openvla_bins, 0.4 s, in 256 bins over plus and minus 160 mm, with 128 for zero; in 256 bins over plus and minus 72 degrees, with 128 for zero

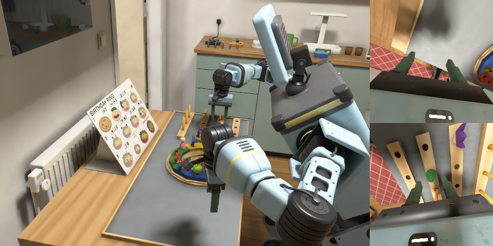R 168 -25 1570, -3 89 45, -98 -12 17, 49. L 82 226 958, -3 90 44, -5 -45 89, 80. Base. Camera 781, 3 -89 -45

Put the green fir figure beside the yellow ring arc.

126 160 145 128 128 128 113 128 128 128 128 128 128 185 128 128 128
